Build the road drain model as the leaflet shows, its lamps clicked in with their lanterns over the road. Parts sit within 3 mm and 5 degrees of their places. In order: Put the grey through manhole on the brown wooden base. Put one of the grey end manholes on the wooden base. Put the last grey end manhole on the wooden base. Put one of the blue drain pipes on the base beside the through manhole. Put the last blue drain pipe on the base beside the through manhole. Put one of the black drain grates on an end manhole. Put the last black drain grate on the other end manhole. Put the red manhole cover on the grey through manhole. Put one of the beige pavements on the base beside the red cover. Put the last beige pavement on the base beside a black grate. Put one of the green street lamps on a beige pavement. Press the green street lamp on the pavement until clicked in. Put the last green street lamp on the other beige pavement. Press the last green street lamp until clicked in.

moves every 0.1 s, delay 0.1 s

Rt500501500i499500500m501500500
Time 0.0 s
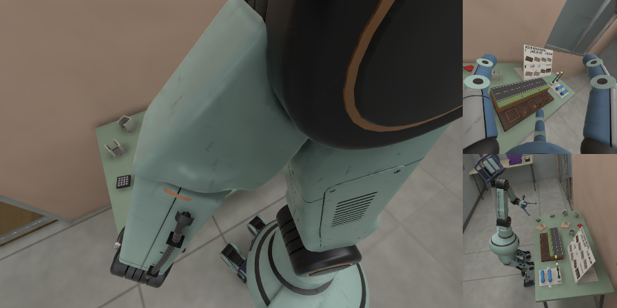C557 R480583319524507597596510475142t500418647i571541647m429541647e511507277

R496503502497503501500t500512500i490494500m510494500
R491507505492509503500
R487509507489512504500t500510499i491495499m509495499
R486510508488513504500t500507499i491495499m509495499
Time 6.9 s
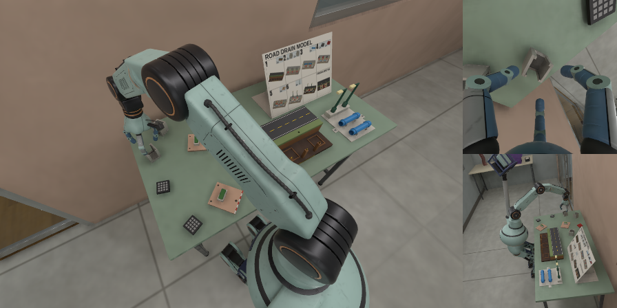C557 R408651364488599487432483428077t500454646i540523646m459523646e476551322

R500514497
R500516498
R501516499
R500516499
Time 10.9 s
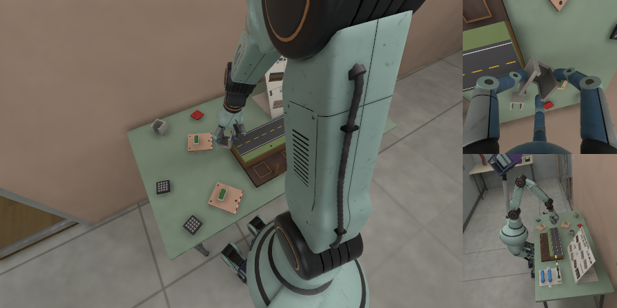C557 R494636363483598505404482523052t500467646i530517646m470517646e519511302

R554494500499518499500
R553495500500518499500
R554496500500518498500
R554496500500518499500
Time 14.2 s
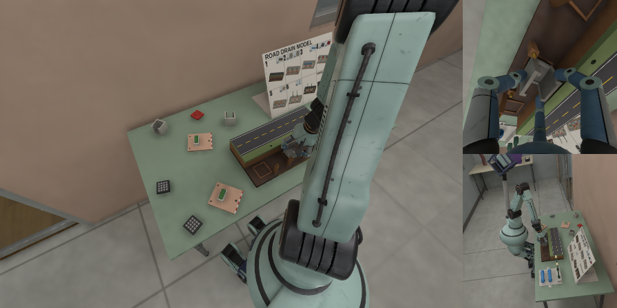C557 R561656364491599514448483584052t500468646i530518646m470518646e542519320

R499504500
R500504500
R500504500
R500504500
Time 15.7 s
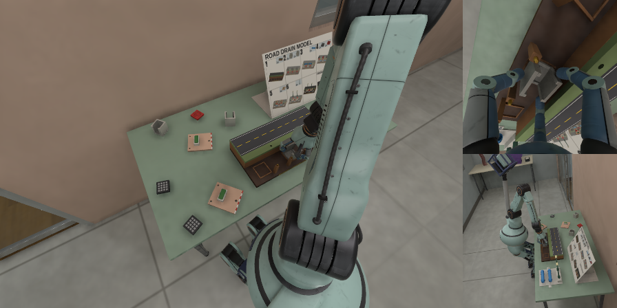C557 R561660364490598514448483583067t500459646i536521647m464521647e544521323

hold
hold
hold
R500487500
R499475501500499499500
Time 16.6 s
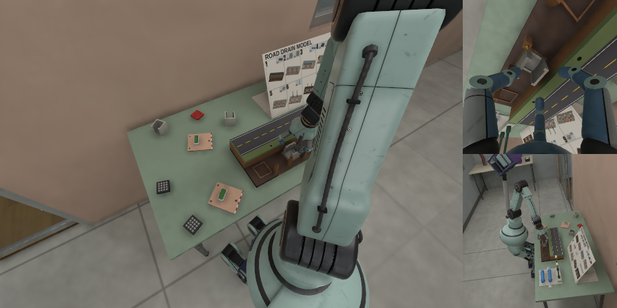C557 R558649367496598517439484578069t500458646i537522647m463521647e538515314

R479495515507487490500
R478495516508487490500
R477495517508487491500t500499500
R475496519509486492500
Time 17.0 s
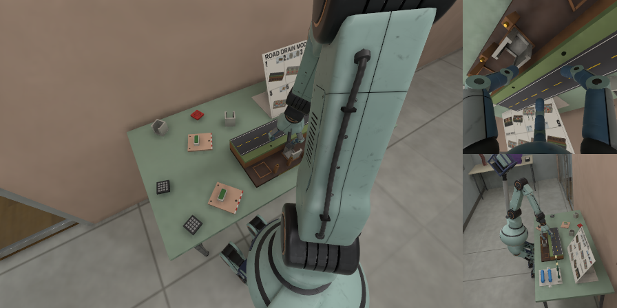C557 R549646374506596528423487562077t500453646i540523647m460523647e531513310

R472496521509486494500
R469496523509485495500
R465496526507485496500
R460496530504484498500
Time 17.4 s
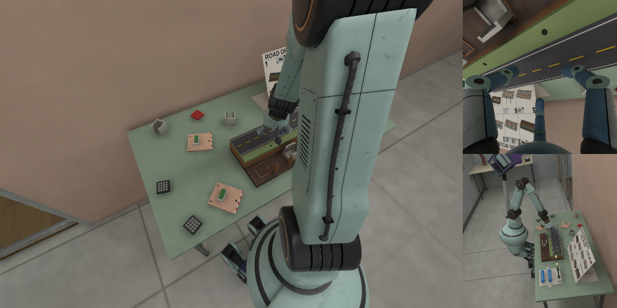C557 R536645384507591542410488542077t500453646i540523647m460523647e526514311

R459496532499484500500
R459497532495485502500
R461497531490487503500
R464498529487488501500
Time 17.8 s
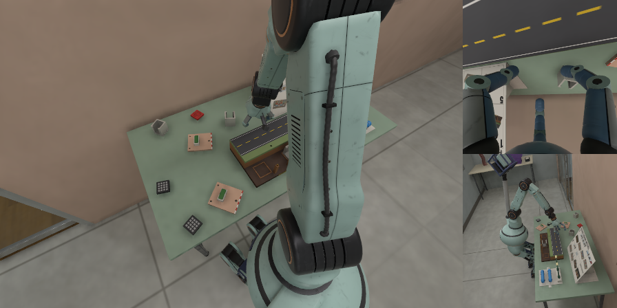C557 R519644397498592539403489521077t500453646i540523647m460523647e522517316

R468499526486489498500
R472501523486491497500
R473502523486491494500
R474503522487492492500
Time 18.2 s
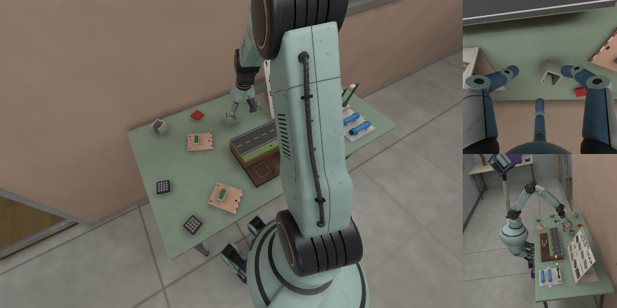C557 R505644407497598517400496507077t500453646i541523647m460523647e518526327

R474505521489492490500
R475509520491492489500
R483515513495495491500
R493518506498498495500
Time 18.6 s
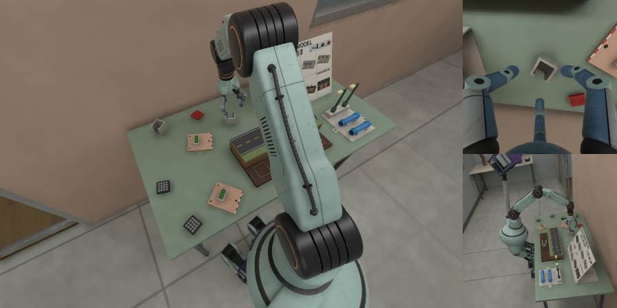C557 R494647415511599502401511495077t500453646i540523647m460523647e510542339

R498512501
R500504501
hold
hold
R500505499
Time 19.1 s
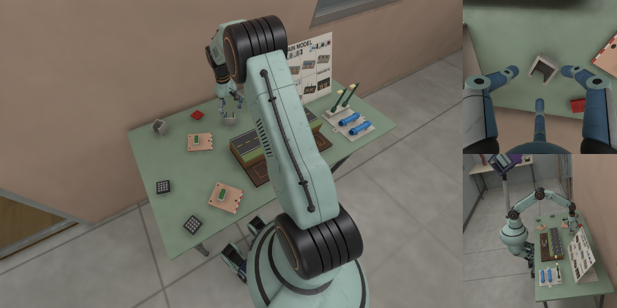C557 R493651416514599501401514494077t500453646i540523647m460523647e507547342

R500511498
R499515497
R499516498
R500517498
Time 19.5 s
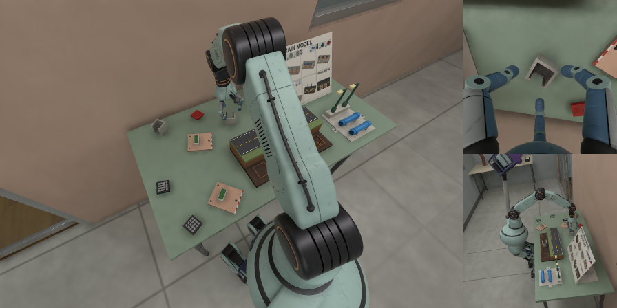C557 R493656415514599501401514494077t500453646i540523647m460523647e507549344

R500516499
R500514500
R500512500
R500507500
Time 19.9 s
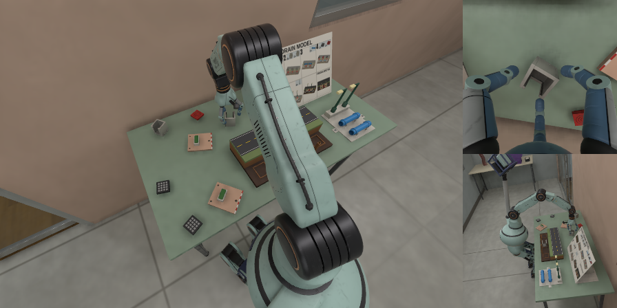C557 R493662415514599501401514494077t500453646i540523647m460523647e506552345

hold
hold
Rt500512500i490494500m510494500
hold
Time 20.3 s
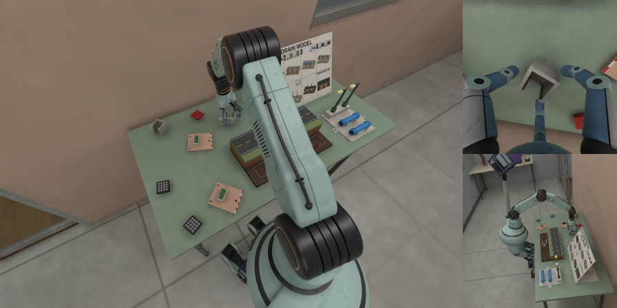C557 R493664415514599501401514494073t500456646i539522647m462522647e506553345

Rt500512500i489494500m510494500
Rt500501500i498499500m502499500
Rt500504499i494497498m506497498
Rt500508497i488493496m512494496
Rt500512496i484491494m516491494
Rt500511497m515492495
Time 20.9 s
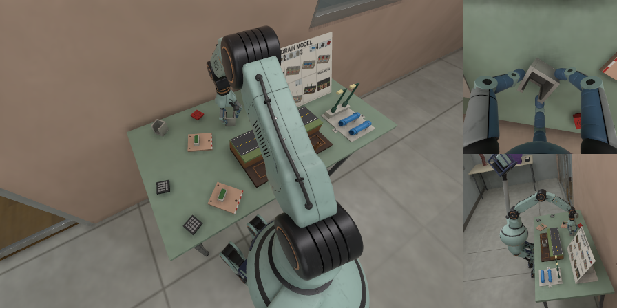C557 R493664415514599501401514494055t500465646i531518646m469517646e506553345

Ri485492495
hold
hold
R500488500500502500500
R501475498500504500500
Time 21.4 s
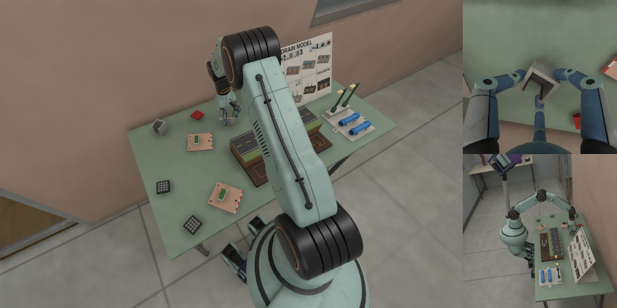C557 R493664415514599501401514494053t500466646i531517646m470517646e506553345

R507467491500509501500
R514463483499514500500
R519465475499517500500
R521471468500518500500
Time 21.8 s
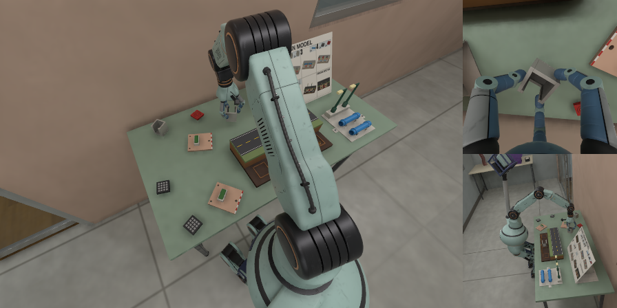C557 R496650411514599499401514507053t500467646i531517646m470517646e509543340

R523476462500518500500
R523481460499517500500
R523485458499518500500
R522488456499518500500
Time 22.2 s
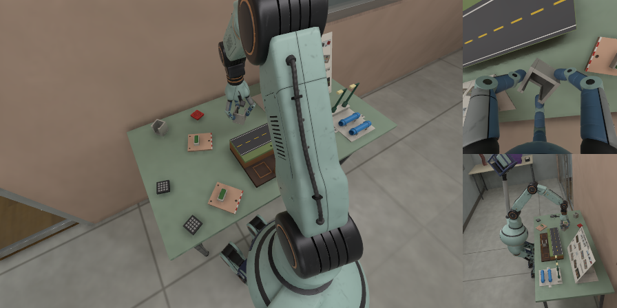C557 R506640396512599496406513533053t500467646i531517646m470517646e514528328

R521491455499518500500
R521493455499518499500
R521495454499518499500
R520497454499517500500
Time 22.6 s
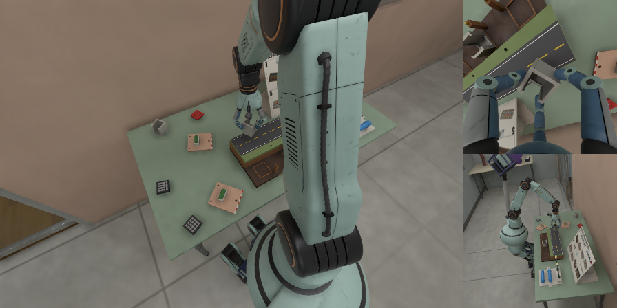C557 R516635374511599493421513560053t500467646i531517646m470517646e520515311

R520499453499517500500i485493495m515494495
R519502455499518500500
R518511458499518500500
R516520463499516500500
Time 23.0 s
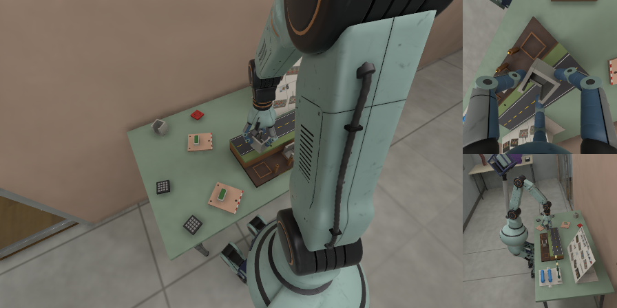C557 R525636354507599490440512579053t500467646i531517646m470517646e524509300

R509530479499510500500
R503538493
R499535501
R499526501
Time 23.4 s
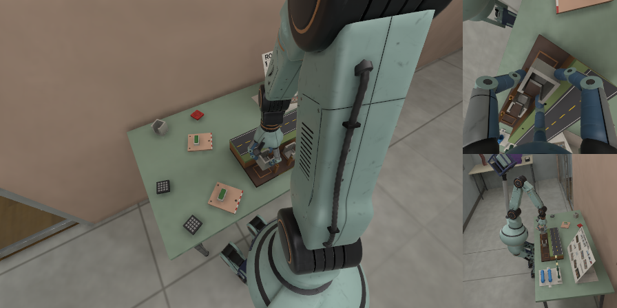C557 R529648346506599489450513586053t500467646i531517646m470517646e523512306

R500514500
hold
Ri484494495
hold
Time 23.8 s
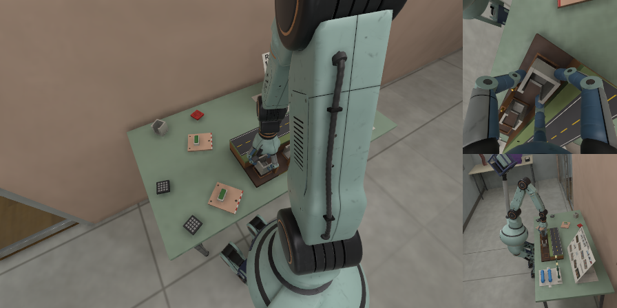C557 R528655346506599488450513585053t500467646i531517646m470517646e523516313

R500500500
R499502499
R499504499500500499500
R499504500
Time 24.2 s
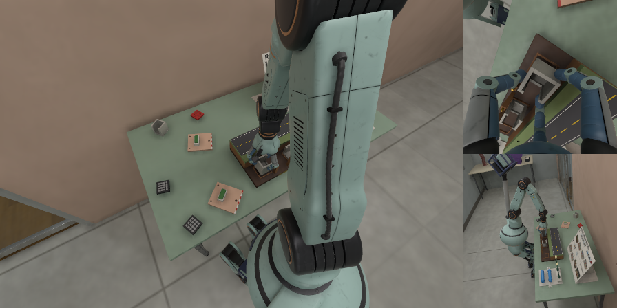C557 R528655346506599488450513585053t500467646i530518646m470517646e522516313

R499504501
R500504500
R500504500
R500505500
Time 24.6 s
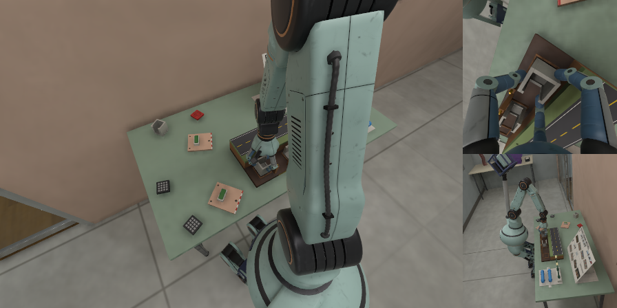C557 R528658346507599488450514585053t500467646i530518646m470517646e522517315

R500505500
R500504500
R500504500
hold
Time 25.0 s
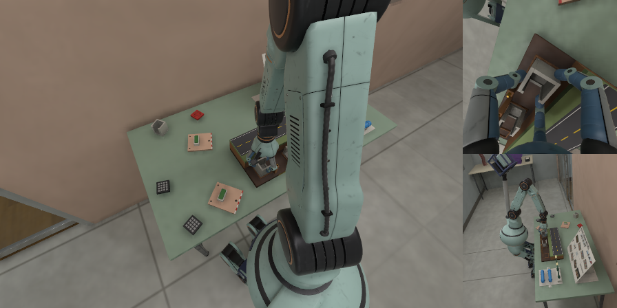C557 R528660346507599488450514585053t500467646i530518646m470517646e522518317

hold
R500500500
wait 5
Rt500505499i491497498m509497498
Rt500501500i499500500m501500500
Rt500498500i502501500m498501500
Rt500496500i503502500m497502500
Rt500493500i505503500m495503500
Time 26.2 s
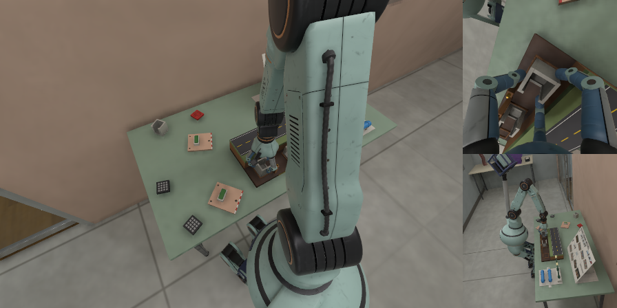C557 R528660346507599489450513585058t500465646i533519646m467519646e522518317

Rt500493500i505503500m495503500
Ri503501500m497502500
hold
hold
hold
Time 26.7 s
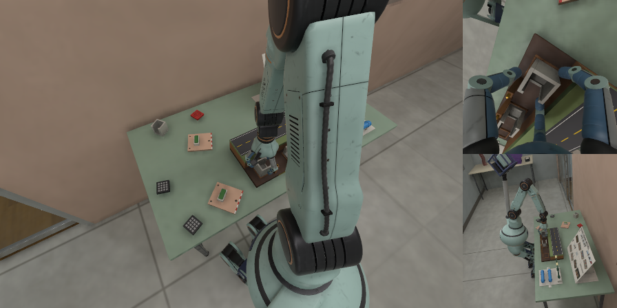C557 R528660346507599489450513585069t500458646i537521646m463521646e522518317

R500487500
R499475501t500500501
R489474505504496501500
R476478511509492502500
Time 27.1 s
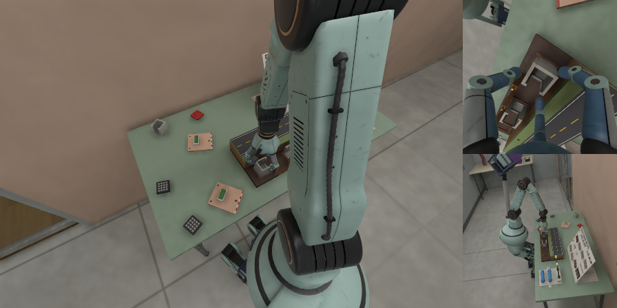C557 R526652347507599491448511584069t500458647i537521646m463521646e522514309

R467485514512490503500
R464491516513489504500t500495500i504502501m496502501
R462494518513489505500
R461495519514490506500i503502500m497502500
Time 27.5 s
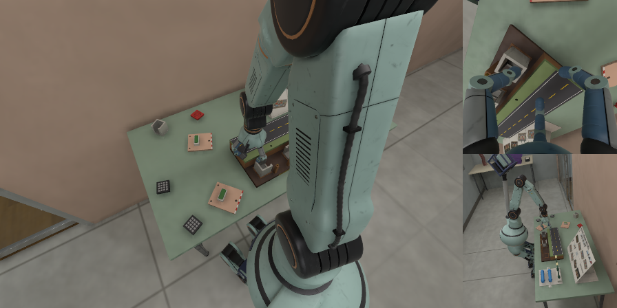C557 R510647355501599511435493575075t500454647i539522647m461523647e520511301

R457496520514490506500t500499500
R455497521513490507500
R454498522512490507500
R453497523510491506500
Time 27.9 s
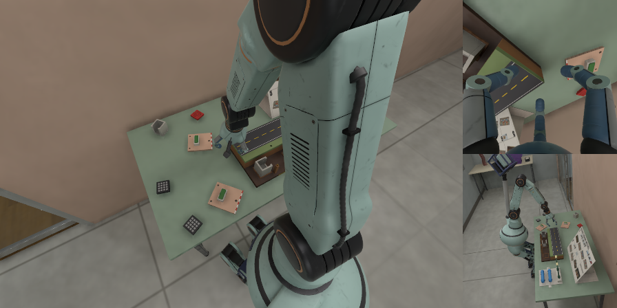C557 R493645363491596527427475563078t500453647i540523647m460524646e517511301

R452497522508492505500
R452498522506493505500
R452499523503494504500
R451499523500494503500
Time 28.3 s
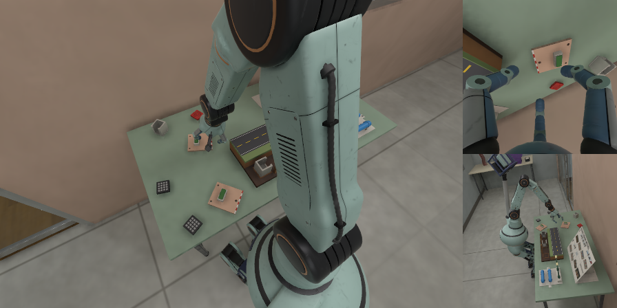C557 R470644374480591535422464551078t500453647i540523647m460524646e509516307

R450499523498494501500
R451499524496494500500
R452500524494495499500
R453500524492495498500
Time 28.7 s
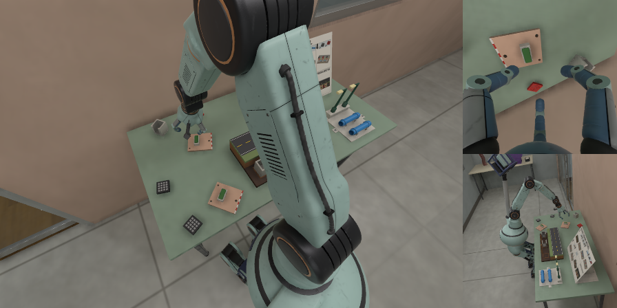C557 R448643384478594527418467546078t500453647i540523647m459524646e500525316

R453500524492495497500
R452501524491495496500
R451503525492495496500
R452504526493495497500
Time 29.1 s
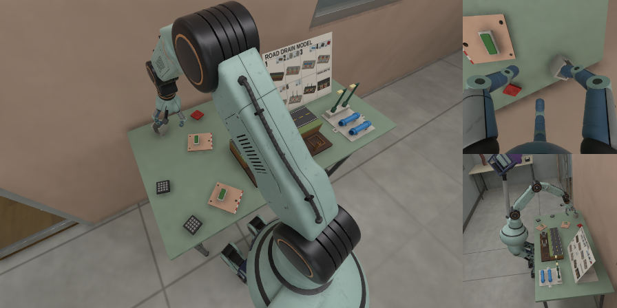C557 R427644394483598513412479543078t500453647i540523647m459524646e488542327

R455505524495496498500
R461507520498496500500
R474513513
R488517506500499501500
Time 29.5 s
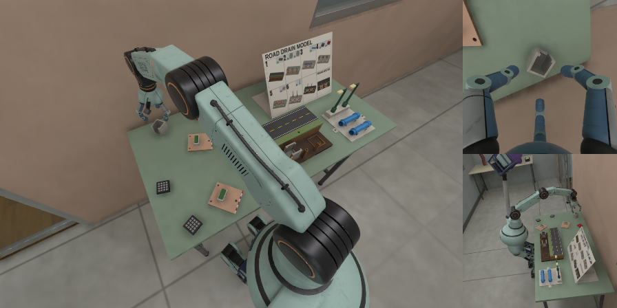C557 R411648401485599506410484539078t500453647i540523647m459524646e478566334

R497511503
R500504501
hold
hold
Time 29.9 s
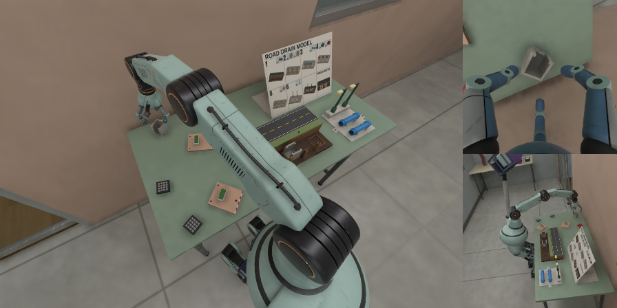C557 R410651402484599506410483539078t500453647i540523647m459524646e477569335

hold
hold
R499505499
R498511497501499500500
R498515496
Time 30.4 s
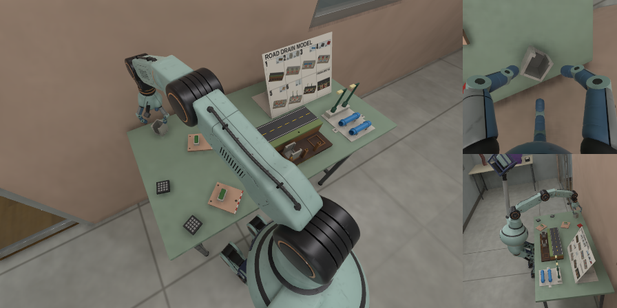C557 R410653402484599507410483539078t500453647i540523647m459524646e477569335

R499515496
R500516497
R500515499
R500513500
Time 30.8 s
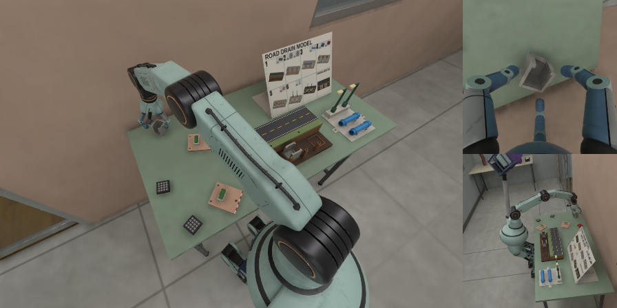C557 R410660400484598507409483538078t500453647i540523647m459524646e476571335

R500511500
R500507500
hold
hold
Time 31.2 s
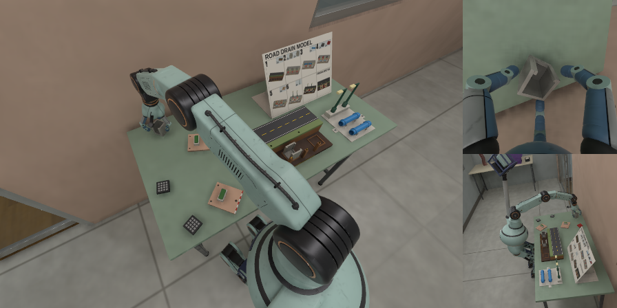C557 R410664400484598507409483538078t500453647i540523647m459524646e476573335

Rt500506500i495497500m505497500
Rt500512500i490494500m510494500
Rt500512500i490494500m510494500
Rt500512500i489494500m510494500
Rt500506500i495497500m504497500
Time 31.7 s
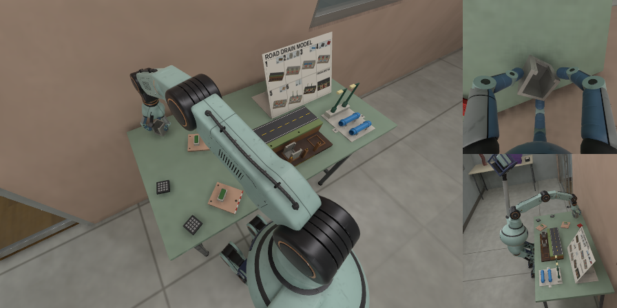C557 R410664400484598507409483538057t500464647i532518647m468519647e476573335

Rt500503499i496498499m504498499
Rt500507497i490494496m510495497
Rt500511496i484491494m516492495
Rt500512496i484491494m516491494
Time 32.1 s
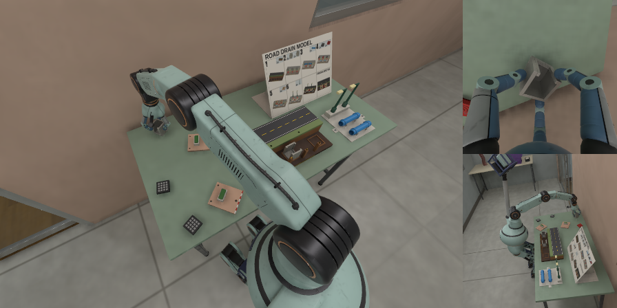C557 R410664400484598507409483538053t500467647i531517647m469518647e476573335

hold
hold
R502487500i484493495m516493495
R508476499500502500500
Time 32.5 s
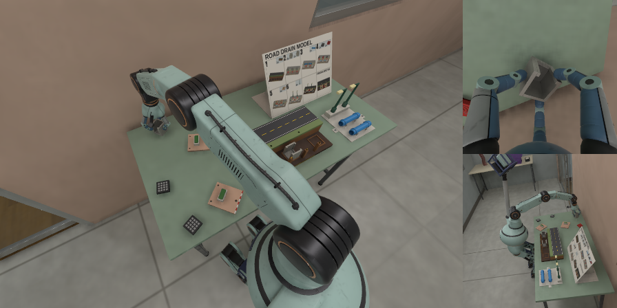C557 R410663400484599507409483538052t500467646i530516646m470517646e476573335

R523473498500506500500
R538475496500509500500
R547478495500510500500
R550481494499510500500
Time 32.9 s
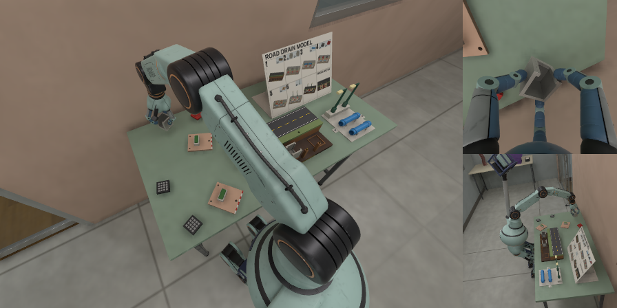C557 R425651399484598510414482548052t500468646i530517646m470517646e484552332

R551482494499511500500
R551484495499511499500
R552484495500511499500
R550484495500510499500
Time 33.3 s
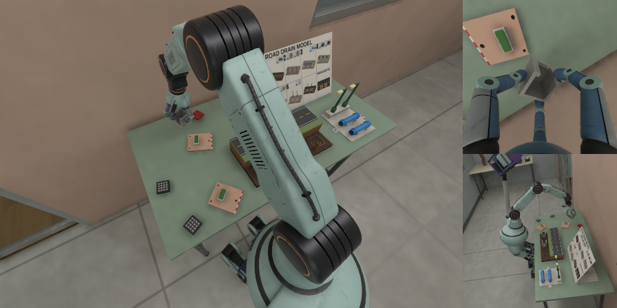C557 R447644397486598512424482562052t500468646i530517646m470517646e496536327

R548485495499510499500i483494495m516493495
R543486496499509500500
R534488497500507500500
R525491497500505499500
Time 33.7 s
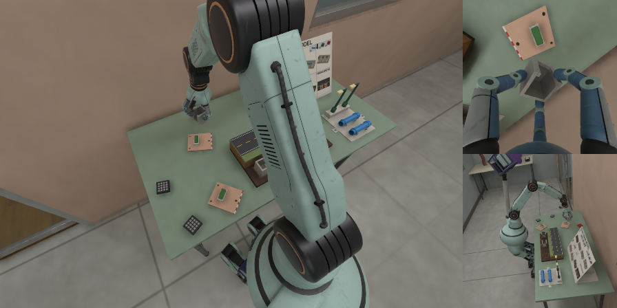C557 R464638396487598513432481571052t500468646i530517646m470517646e504528323

R514495498499503499500
hold
hold
hold
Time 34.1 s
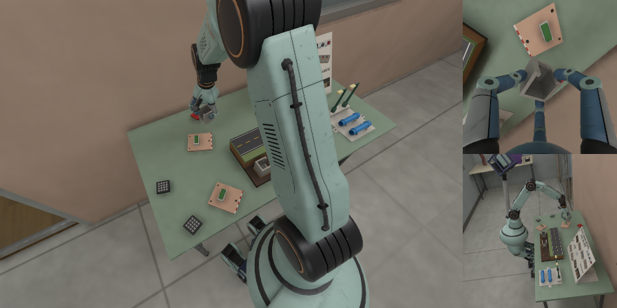C557 R470636395488598513435482573052t500468646i530517646m470517646e507525321

Rt500510497m517494495
B497498500
B493494500
B487489500
B482484500
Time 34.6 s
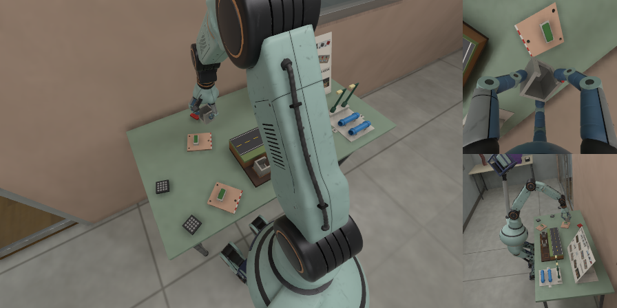C557 R470636395488598513434482573052t500468646i530517646m470518646e509525321

B477480500
B473476500
B469472500
Ri482494494m517494494 B465470500
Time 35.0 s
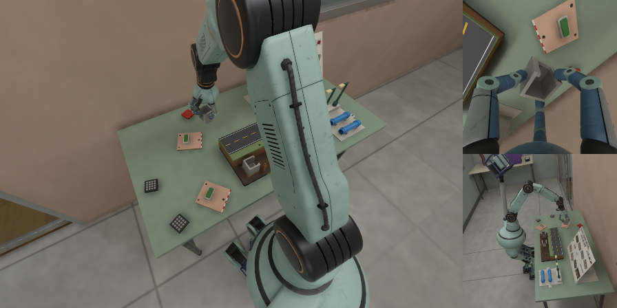C557 R470636395488598513434482573052t500468646i530517646m470518646e508525321

B462468500
B460466500
B459464500
B458463500
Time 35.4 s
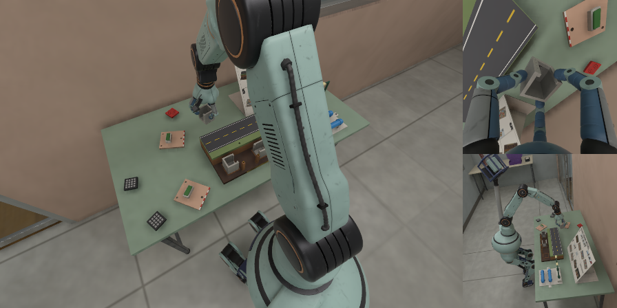C557 R470636395488598513434482573052t500468646i530518646m470518646e507525321

B457462500
B458463500
B459464500
B460465500
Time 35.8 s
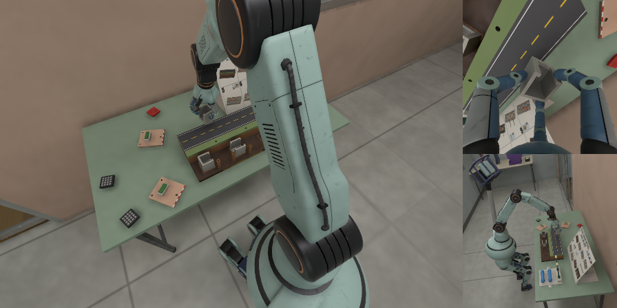C557 R470636395488598513434482573052t500468646i530518646m470518646e510525321

B463468500
B466471500
B470474500
B474477500
